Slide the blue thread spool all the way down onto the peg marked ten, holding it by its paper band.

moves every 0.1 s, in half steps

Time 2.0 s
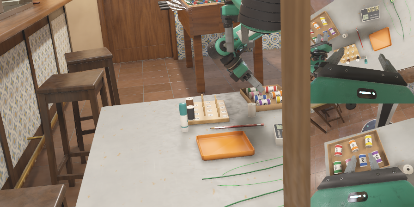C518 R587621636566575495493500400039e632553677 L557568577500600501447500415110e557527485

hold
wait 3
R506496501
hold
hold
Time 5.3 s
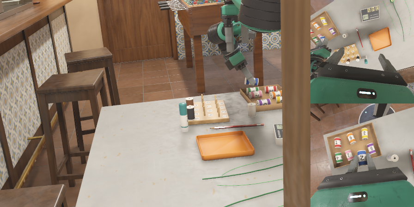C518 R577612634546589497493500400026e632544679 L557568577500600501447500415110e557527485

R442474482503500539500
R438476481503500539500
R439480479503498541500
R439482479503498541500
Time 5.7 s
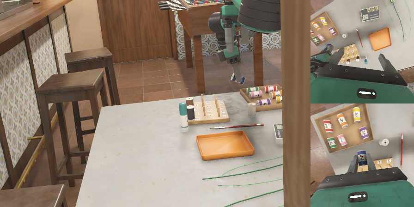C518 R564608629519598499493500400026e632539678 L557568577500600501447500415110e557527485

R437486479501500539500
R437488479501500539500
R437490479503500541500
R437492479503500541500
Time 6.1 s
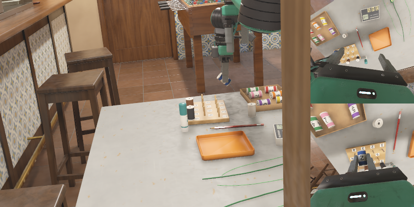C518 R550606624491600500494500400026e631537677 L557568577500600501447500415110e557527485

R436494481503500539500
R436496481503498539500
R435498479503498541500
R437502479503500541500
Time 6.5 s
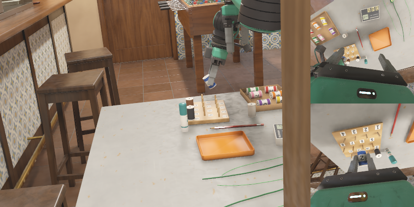C518 R536606620463593502495500400026e630537674 L557568577500600501447500415110e557527485

R436506481503500539500
R440512482503500539500
R444516482503500539500
R456522486501500539500
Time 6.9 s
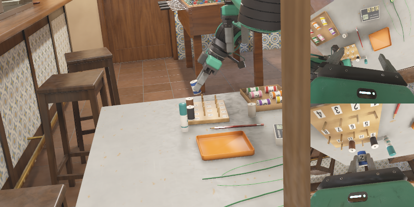C518 R523608615439579503495500400026e627540670 L557568577500600501447500415110e557527485

R467528490502498537500
R481530495501498529500
R492526499501500520500
R500518500
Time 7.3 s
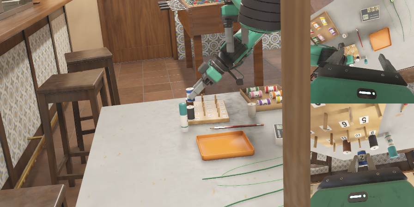C518 R519614614426567503495499400026e627548669 L557568577500600501447500415110e557527485

R502510500501500504500
hold
R504500501
hold
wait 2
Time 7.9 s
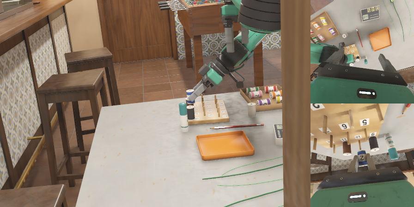C518 R519615614425566503495500400026e627549669 L557568577500600501447500415110e557527485

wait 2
R497500504500500502500
R493504507
R495504505502500502500
R500502502
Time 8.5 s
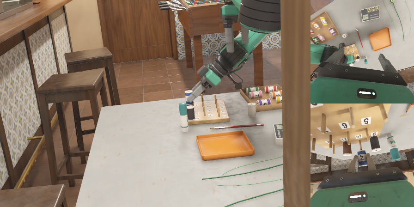C518 R517616615425566504495500400026e627550669 L557568577500600501447500415110e557527485

R504502501
R504504501
R504506501
R502506500
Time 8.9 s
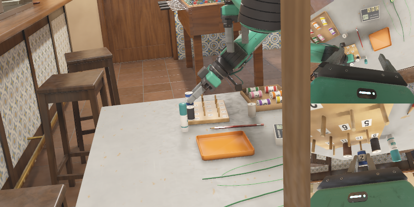C518 R517618615425565504495501400026e627551669 L557568577500600501447500415110e557527485

R502506500
R504508501
hold
hold
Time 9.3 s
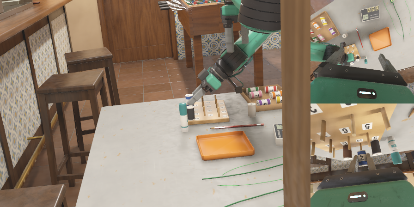C518 R517619615424565504495501400026e627552668 L557568577500600501447500415110e557527485

hold
R502510500498500500500
R502524500
R502530500
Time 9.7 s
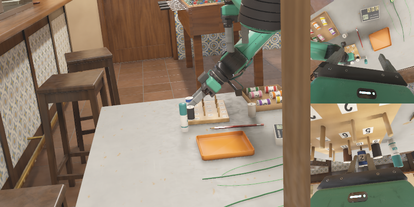C518 R517623615425566503495500400026e627554668 L557568577500600501447500415110e557527485

R504524499500500502500
R504516501
R504510501
hold
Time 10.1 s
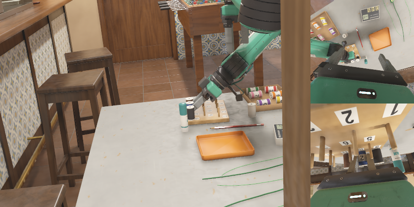C518 R517626615424565503495500400026e627557667 L557568577500600501447500415110e557527485

hold
R502500500500500500510
R502500500500500500507
hold
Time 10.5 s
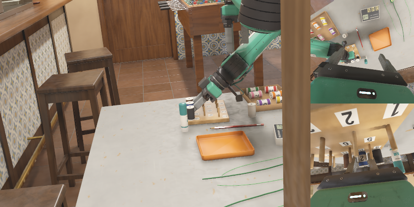C518 R517627615424565503495500400033e627557667 L557568577500600501447500415110e557527485

hold
R504494501
R510482500
R516468501
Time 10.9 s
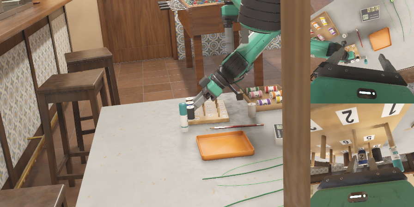C518 R518625615424565503495500400033e627556668 L557568577500600501447500415110e557527485

R526446500
R536426500500500500517
R549410496
R557408498500500500540
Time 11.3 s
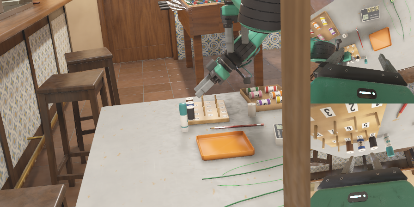C518 R526609614424565503496500400060e630547675 L557568577500600501447500415110e557527485

R557418498500500500540
R549436498
R531464497
hold
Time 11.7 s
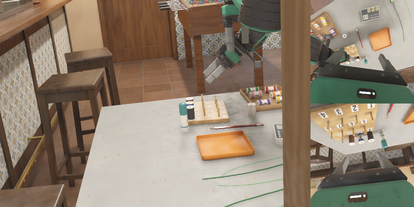C518 R534599614424565503496500400090e634538681 L558568577500600501447500415110e557527485

hold
R502498500
hold
hold
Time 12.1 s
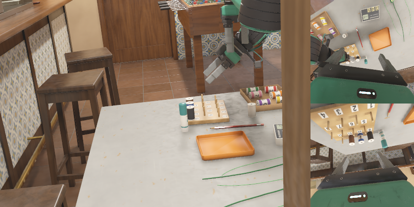C518 R534599614424565503495500400090e634538681 L557568577500600501447500415110e557527485

hold
hold
hold
hold
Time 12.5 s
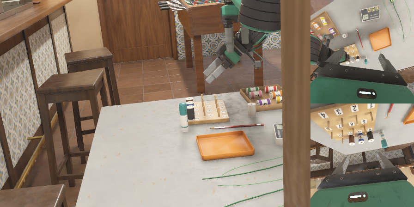C518 R534599614424565503495500400090e634538681 L557568577500600501447500415110e557527485

done
